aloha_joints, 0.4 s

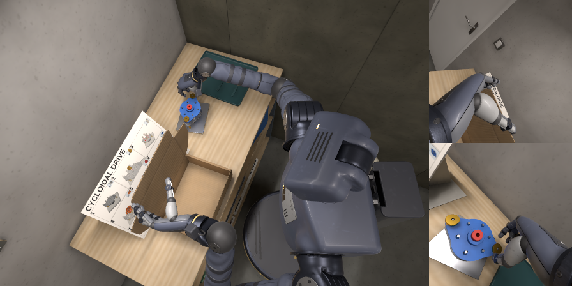R joints 0 48 19 98 47 -73 2, 487 -526 107, 0 0 -100, 99 -15 0, 24, tips 11 18 124, 15 71 126, 6 43 74, -10 40 66, -22 39 59. L joints 46 11 -35 140 8 -96 132, 489 6 449, 54 -84 -5, -80 -53 27, 96, tips 15 12 123, 21 -106 124, 4 -106 125, -13 -107 122, -28 -104 102. Torso joints 743. Base. Camera 232 179 1198, 11 -39 -91, -99 -3 -11
[0.806, 0.199, -0.610, 2.438, 0.137, -1.672, 2.311, 1.00, 0.015, 0.012, 0.123, 0.021, -0.106, 0.124, 0.004, -0.106, 0.125, -0.013, -0.107, 0.122, -0.028, -0.104, 0.102, 0.008, 0.838, 0.329, 1.715, 0.812, -1.275, 0.037, 0.25, 0.011, 0.018, 0.124, 0.015, 0.071, 0.126, 0.006, 0.043, 0.074, -0.010, 0.040, 0.066, -0.022, 0.039, 0.059, 0.743, 0.000, 0.000, 0.000]

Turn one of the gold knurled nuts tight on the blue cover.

[0.808, 0.197, -0.612, 2.443, 0.135, -1.679, 2.312, 1.00, 0.015, 0.012, 0.123, 0.021, -0.106, 0.124, 0.004, -0.106, 0.125, -0.013, -0.107, 0.122, -0.028, -0.104, 0.102, -0.037, 0.822, 0.348, 1.789, 0.795, -1.288, 0.080, 0.15, 0.019, 0.028, 0.124, 0.015, 0.071, 0.126, 0.006, 0.043, 0.075, -0.010, 0.040, 0.066, -0.022, 0.039, 0.059, 0.743, 0.000, 0.000, 0.001]
